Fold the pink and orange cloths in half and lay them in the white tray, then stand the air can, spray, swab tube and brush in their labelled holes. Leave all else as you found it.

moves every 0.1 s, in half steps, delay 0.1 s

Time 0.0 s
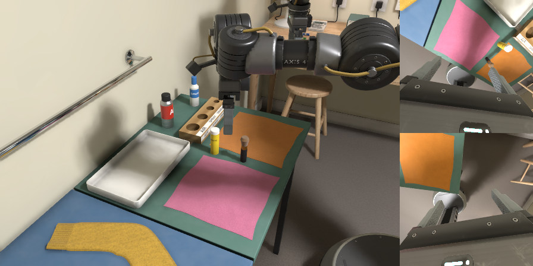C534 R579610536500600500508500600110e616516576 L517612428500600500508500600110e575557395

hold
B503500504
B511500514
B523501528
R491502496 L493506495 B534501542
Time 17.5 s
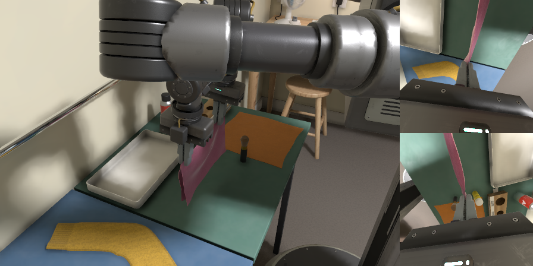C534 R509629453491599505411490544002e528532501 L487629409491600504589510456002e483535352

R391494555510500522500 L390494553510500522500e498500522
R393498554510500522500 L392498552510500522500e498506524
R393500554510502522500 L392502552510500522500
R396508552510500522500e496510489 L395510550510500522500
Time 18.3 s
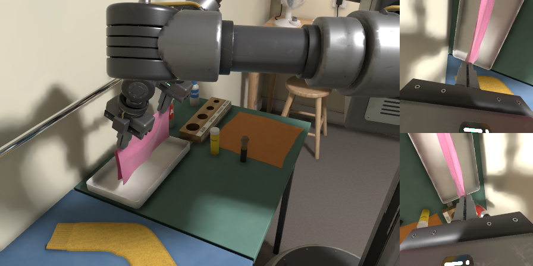C534 R467631473464591518418460541002e528535500 L446631429465592518582540460002e482540362

R410528544511500524500 L410528544511500524500
R423530539509500520500 L421530540510500522500
R442534528507500517500e499560489 L441536529510500517500e501530513
R471540514506500510500 L471540514e502536512
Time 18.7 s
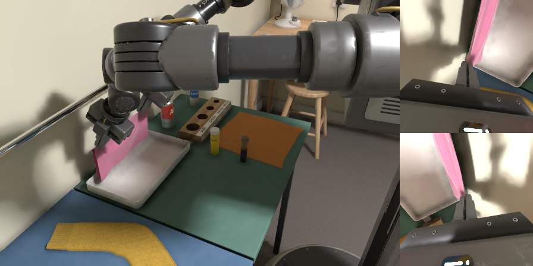C534 R451637481452584523424446537002e527546497 L429637437452585524576553463002e482548369

R497546499 L498542501
R521546488500500500500e505542509 L522544490499498498500
R535544480497500495500 L536544482497498495500
R546542479495500491500 L544544480495500491500
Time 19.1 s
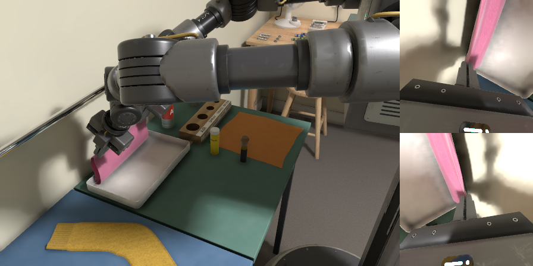C534 R451645481450583525426444537002e527555497 L429646437450583525575555464002e482554370

R545540477494500490500 L546542479494500490500
R546540476494500490500 L547540478494500490500
R546542476494500490500 L546538476494500490500
R547540478493500488500 L546540476493500488500
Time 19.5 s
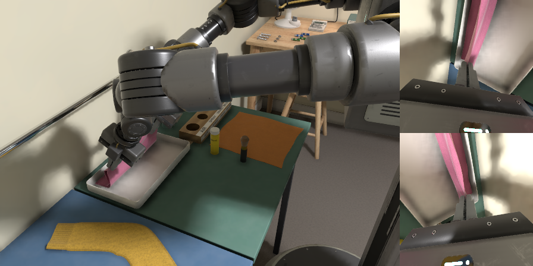C534 R460654477456587522422451539002e528560498 L438654433456587521578549462002e482558368

R546540476493500488500 L546540479495500487500
R546540476493500488500 L547540478495500487500
R546540479496500489500 L546540476496500489500e503514496
R542536481496500489500 L541534479495500491500e503510496
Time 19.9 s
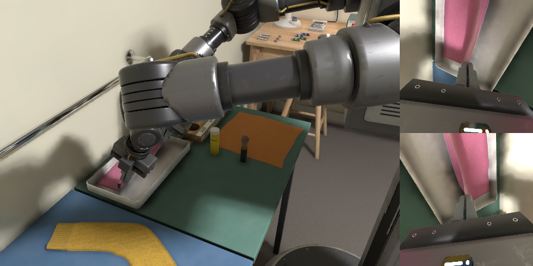C534 R469661472463591518419459541002e529565499 L447662429463591518582541460002e483562366

R536530482495500491500 L537530484495500491500
R527524487496500493500 L527524487496500493500
R517514493 L517516493497500495500
R507506496 L507506496
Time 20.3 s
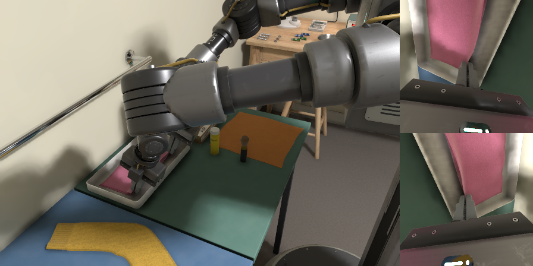C534 R475667469468593515416464542002e530569499 L454668425468593516584536459002e483564366

R503502498
hold
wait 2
R497498502500500500523 L497498502500500500524
R491496505 L493496504
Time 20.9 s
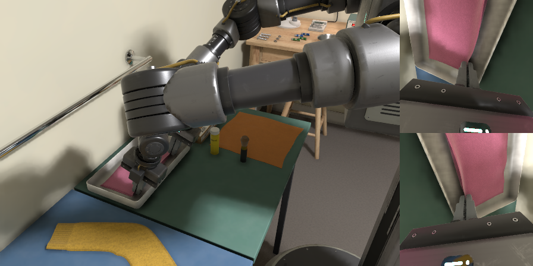C534 R476668469468594515416465542002e530569499 L454668425469594515584535459002e483565366

R489496504 L490494506
R489496504 L490496506
L493498504
R497498502
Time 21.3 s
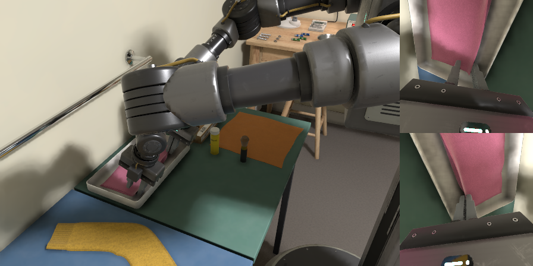C534 R474667470468594515416465541002e530569498 L452667426469594515584535459026e483564367

hold
hold
hold
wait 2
R502490499 L502490499
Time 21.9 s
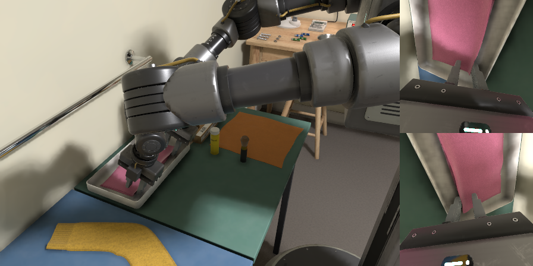C534 R473667470468594515416465542025e529569498 L452667426469594515584535459026e483564367

R504478500e495480503 L503478498
R508458498e494462515 L506458499
R513442499499500498500 L512442500
R525428507 L525426507499502498500
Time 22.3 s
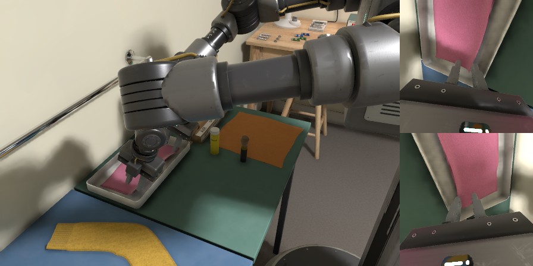C534 R474661469468593515416465541025e529565499 L453662426469594515584535459026e483562366

R538418518498500497503 L536418514498502497500e494440501
R555420529497500495500 L553420525497500495500e497436523
R572426538495502491500 L567426538495500491503e497444536
R587444548494502490500 L582444548494502490500e502460552
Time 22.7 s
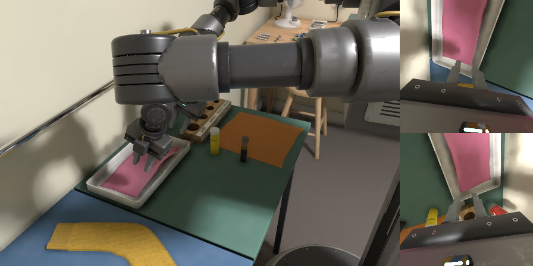C534 R483646473470594514415467542028e529554509 L461647429471595515585533458026e482551365

R595460554496502489503 L592460554494502490504
R602482559495502487500e535470582 L599480557494502490500
R608494561495502487500 L604492558493502488500
R612500563493502488500 L604498558493502488500
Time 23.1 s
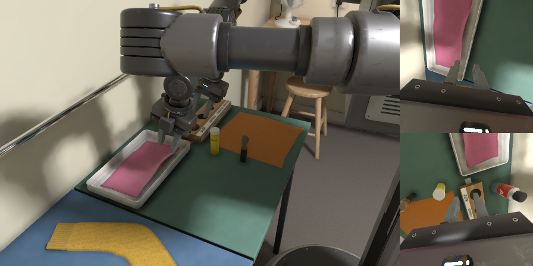C534 R501639484477597511414475544031e535546525 L479639440478597511586525456031e483545377

R613502562492502486503 L604500558493502488504
R613504562494502485500e557498580 L605500560493502488500
R612504561494502485500e562496577 L607500559493502488500e533502591
R612502561495502487500e567496577 L607500559493502488500e542484595
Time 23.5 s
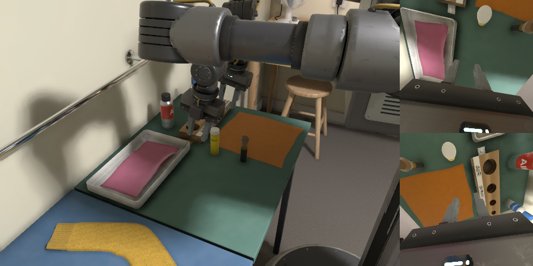C534 R523639496485599507413483546034e545545542 L499639452486599507587516454035e487546394

R612500561493502488504 L604500558493502488503e546482594
R613502562495502487500 L604500558493502488500e546496586
R611502562495502487500 L604500558495502487500e546508577
R599502554495502487500 L595498554496502489500
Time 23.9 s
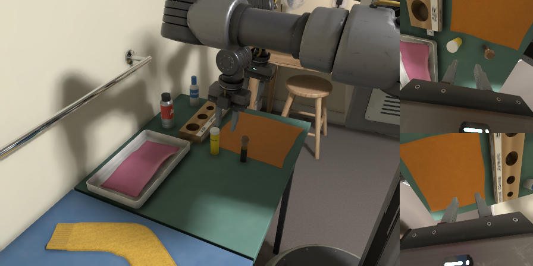C534 R545639508493600503413492548038e560545558 L520639463494600503588507452038e495544412

R586502546494502490500 L580500544495502491500
R563500534495500491500 L559500531496500493500
R541500520 L539500520497500495503
R518500508 L517500509501500497500
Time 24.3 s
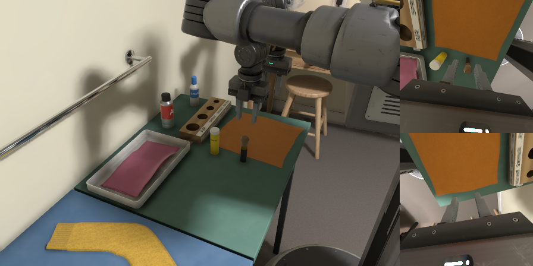C534 R560640517499600499413499548038e577546569 L535639471500600500588500452038e504546424

R505500502
L499500498
hold
hold
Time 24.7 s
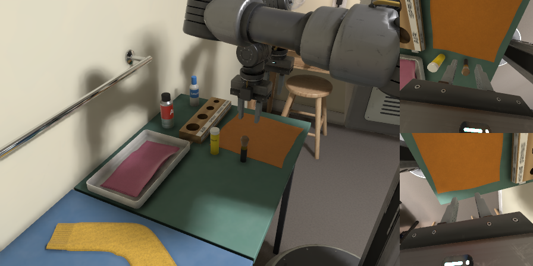C534 R561640517499600499412500548038e579546570 L536639472500600500588500452041e505547425

hold
hold
hold
hold
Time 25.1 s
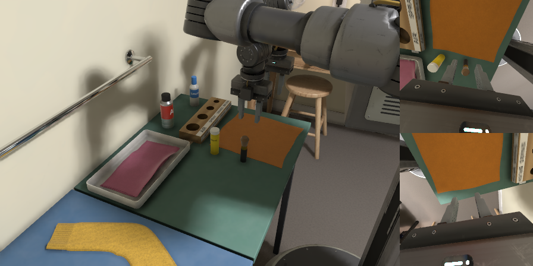C534 R562640517499600499412500548038e579546570 L536639472500600500588500452041e505547425

R500512500 L500514500
R500530500 L500530500
R502558499 L500558500
R500578500502502499500 L500578500
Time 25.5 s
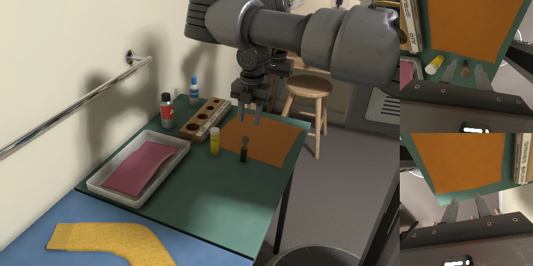C534 R562643517500600500412500548038e579548570 L536643472500600500588500452041e506549426

R500592500e492564491 L501594497
R500592500 L499594498
R500582500 L499582498e514574497
R500564500 L502566499e513562495
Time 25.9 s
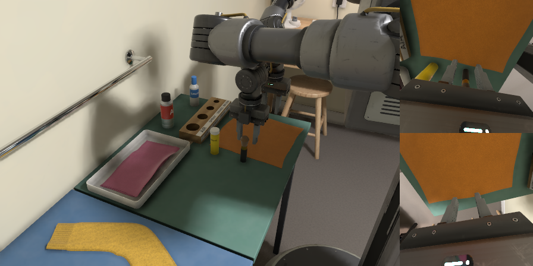C534 R561661517500600500413500549038e578560568 L536661472501600500588499452041e508561426

R500546500 L502546499e511542499
R502532499 L499532498501502502500e509528500
R502520499 L500520500e506520499
R499512498 L500512500500500500500e503516496
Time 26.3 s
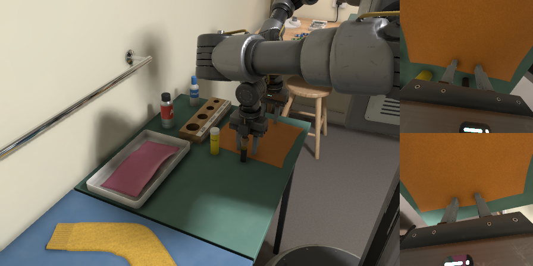C534 R562670517500600500413500549038e579568567 L536670472500600500587500451041e510571426

L500506500e501510497
L500506500500500500497e501508497
L500506500500500500496
hold
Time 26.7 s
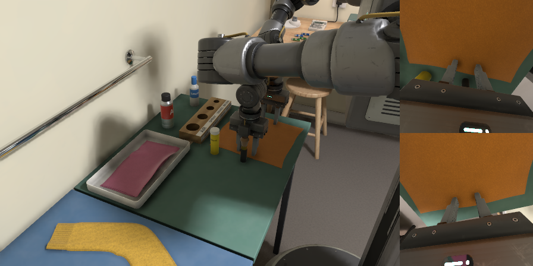C534 R562670517500600501413500549038e579568567 L536670472500600500587500451038e511573425

hold
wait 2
R500506500500500500490 L498508501500500500490
R500508500500500500490 L498508501500500500490
R500508500500500500490 L497508499500500500490
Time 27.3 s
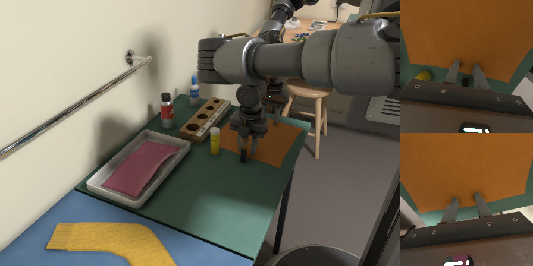C534 R562670517500600501413500549038e579568567 L536671472500600500587500451030e511573425

R498508501498500501490 L497508499500500500490
R497508502498500501490 L497508499500500500490
R497508504500500500490 L497508499500500500490
R497508504500500500490 L497508499500498500493
